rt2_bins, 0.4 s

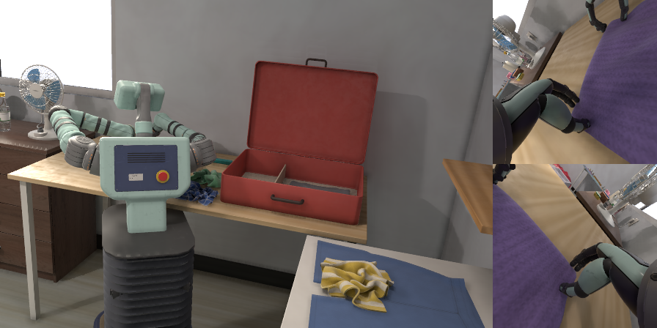R 733 -50 29, 0 0 -100, 52 86 0, 35, tips 13 16 104, 18 63 105, 4 63 105. L 550 76 28, 0 0 -100, -92 -40 0, 35, tips 13 -16 105, 18 -63 105, 3 -63 105. Base. Camera -1589 150 748, 90 -30 -31, -29 -95 8

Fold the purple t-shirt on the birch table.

0 128 128 122 128 128 128 143 128 128 128 128 128 128 128 128 128 128 128 122 128 128 128 142 128 128 128 128 128 128 128 128 128 128 128 128
